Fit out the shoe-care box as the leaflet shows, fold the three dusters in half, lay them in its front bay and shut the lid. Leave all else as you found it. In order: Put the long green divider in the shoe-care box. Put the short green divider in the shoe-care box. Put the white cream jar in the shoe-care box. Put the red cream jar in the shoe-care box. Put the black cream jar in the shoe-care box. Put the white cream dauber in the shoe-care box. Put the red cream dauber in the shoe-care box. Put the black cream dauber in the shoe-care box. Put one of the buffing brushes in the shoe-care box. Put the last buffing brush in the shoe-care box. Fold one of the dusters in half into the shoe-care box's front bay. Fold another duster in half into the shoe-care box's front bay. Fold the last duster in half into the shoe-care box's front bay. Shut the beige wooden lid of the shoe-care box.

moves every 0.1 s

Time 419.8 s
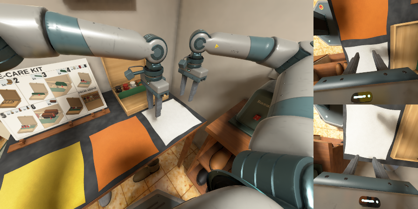C542 R541590363500600500444500583053e621531337 L498590335500600500444500583051e423508298 E474541

hold
hold
hold
hold
E508502
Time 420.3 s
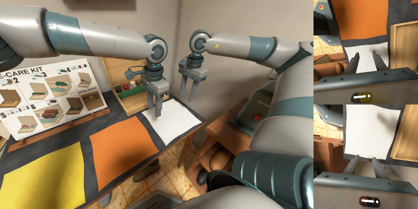C542 R541590363500600500444500583053e621531336 L498590335500600500444500583051e423507298 E474541

E527509
E549516
E557518
E545514
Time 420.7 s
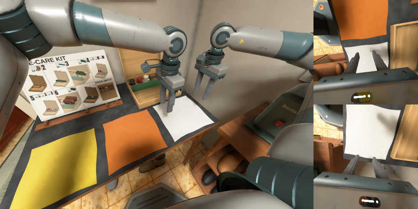C545 R562589355500600500458500591053e637530316 L516588335500600500458500591051e435506310 E483544

hold
hold
hold
hold
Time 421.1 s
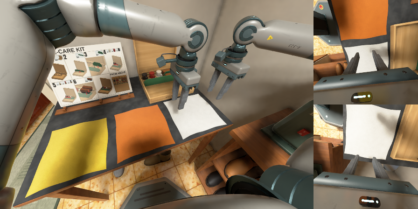C547 R573588350500600500466500594053e645529304 L525588333500600500466500594051e443506316 E489546

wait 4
Re500499501 L499500499e501500502
R499500499e500497501 Le502499503
Re501494501 Le502497504
Re501492501 Le502495504
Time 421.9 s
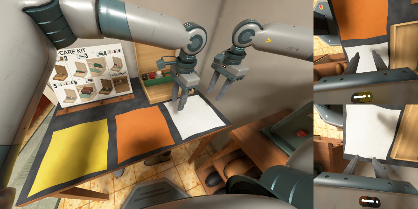C547 R573591350500600500466500594053e645531304 L525590333500600500466500594051e443507316 E489546

Re501490501 Le502493505
Re501488501 Le503492505
Re501487501 Le503491506
Re501485501 Le503490506
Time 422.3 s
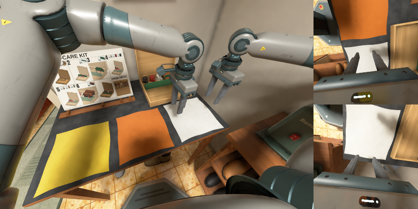C547 R573597350500600500466500594053e645533305 L525597333500600500466500594051e443511318 E489546

Re501485502 Le503490506
Re501485502 Le503490506
Re501485502 Le503490506
Re501484502 Le504490506
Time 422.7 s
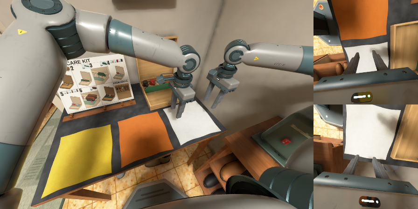C547 R573605350500600500466500594053e645536305 L525605333500600500466500594051e444515319 E489546

Re500484502 Le504490506
Re500484502 Le504490506
Re500483503 Le504490506
Re500482503 Le505489506
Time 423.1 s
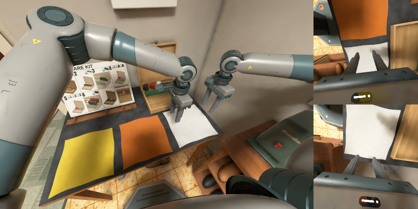C547 R573614350500600500466500594053e646539306 L525614333500600500466500594051e445520321 E489546

R500498499e499482503 Le505489505
Re499485503 Le504492504
Re499488502 L500498499e503494503
R499498499e499492502 Le502496502
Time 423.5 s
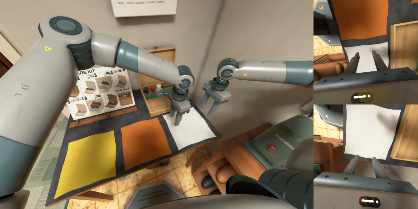C547 R573621350500600500466500594053e645541306 L525621333500600500466500594051e446523322 E489546

Re499495502
hold
hold
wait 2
R500502498 L499502499
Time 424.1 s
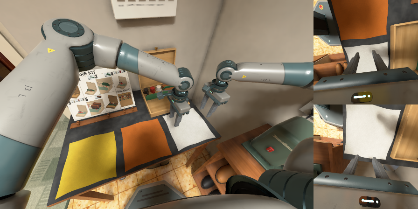C547 R573623350500600500466500594053e645541307 L525623333500600500466500594051e447524323 E489546

R500507499 L500507499
R501515499 L501516499
R501523500 L502523499
R501528500 L502529499
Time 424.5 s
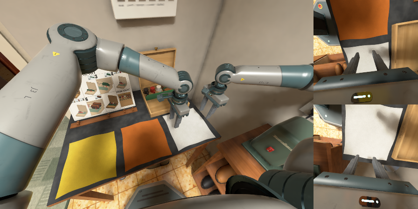C547 R574628350500600500466500594053e645543307 L526627333500600500466500594051e447527324 E489546

R501531500 L502532499500501500500
R501533500500501500500 L502533499
R502533500e496509506 L502534499e509523504
R501533499 L501533499e508521503
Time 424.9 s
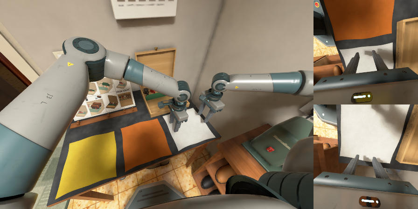C547 R574639350500600500467500594053e644547309 L526639333500600500467500594051e450535325 E489546

R501530500 L500531499e507522503
R500524499 L500524499e505518502
R500516499 L499517499e503513501
hold
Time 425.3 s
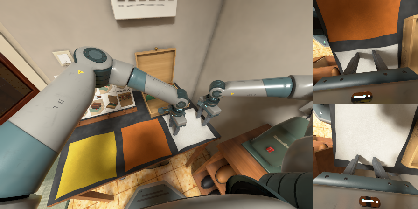C547 R575648350500600500467500594053e643550311 L527648333500600500467500594051e452540326 E489546

L500503499
hold
R500500499500500500497
R500500499500500500496
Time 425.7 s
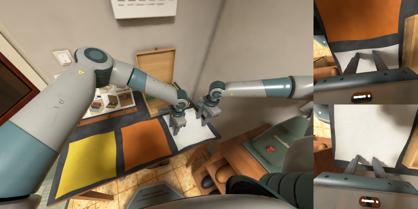C547 R575648350500600500467500594050e643550311 L527648334500600500467500594051e452540326 E489546

hold
R499499499500500500503
hold
hold
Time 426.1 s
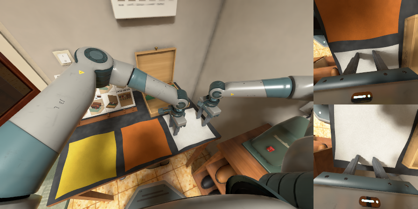C547 R575648350500600500467500594052e643550311 L527648334500600500467500594051e452540326 E489546

R499499500500500500491 L500500499500500499493
hold
hold
R500500499500500500503 L499500499500500500500
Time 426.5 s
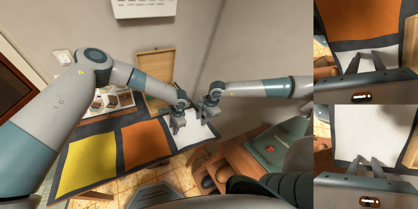C547 R575648350500600500467500594043e643550311 L527648334500600500467500594044e452541326 E489546

R500500499500500500496 L499500499500500500494
hold
hold
hold
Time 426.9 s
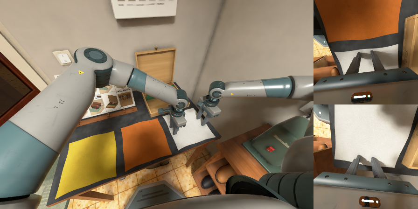C547 R575648350500600500467500594043e643550311 L527648334500600500467500594039e452541326 E489546

hold
hold
R500499499500500500493 L499500499500500500494
hold
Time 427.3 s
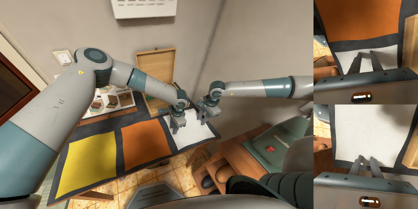C547 R575648350500600500467500594033e643550311 L527648334500600500467500594033e452541326 E489546

hold
hold
R499500499500500499494 L499500499500500500493
hold
hold
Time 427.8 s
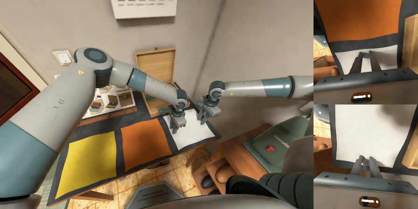C547 R575648350500600500467500594027e643550311 L527648334500600500467500594027e452541326 E489546

hold
R500499499500500500493 L500500499500500500494
hold
R500500499501500500492 L500500499500500500492
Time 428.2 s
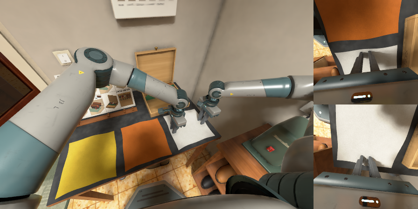C547 R575648350500600500467501594021e643550311 L527648334500600500467500594021e452541326 E489546

hold
L499500499
R500499499500500500500
hold
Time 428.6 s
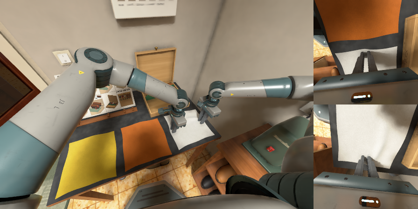C547 R575648350500600500467500594014e643550311 L527648334500600500467500594013e452541326 E489546

R500499499500500500493 L499500499500500500493
R500500499500500500493 L499500499500500500493
R500500499500500500495 L499500499500500500495
hold
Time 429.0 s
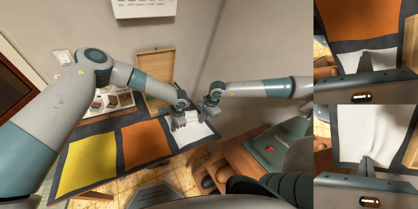C547 R575648350500600500467500594003e643550310 L527648334500600500467500594000e452541326 E489546

hold
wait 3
L499497499
L499495499
L499493499
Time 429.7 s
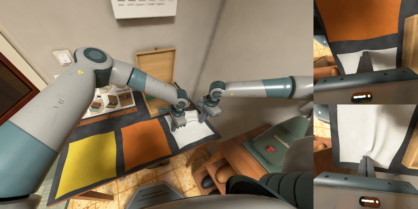C547 R575648350500600500467500594003e644550310 L527648334500600500467500594000e452540326 E489546

L500492499500500500512
L501493499
L502495500500500500536
L503496501
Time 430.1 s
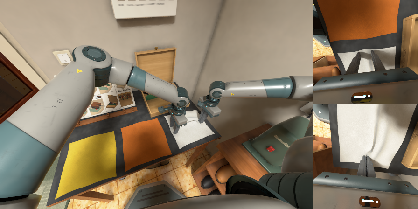C547 R575648350500600500467500594003e644550310 L527646334500600500467500594043e452539326 E489546

L504496502500500500513
L504496502
L503497502
hold
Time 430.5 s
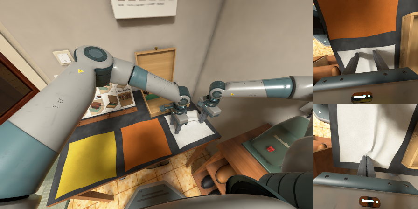C547 R575648350500600500467500594003e644550310 L529645335500600500467500594054e453539326 E489546

hold
hold
L500501499
L500503499501500500497
L499506499
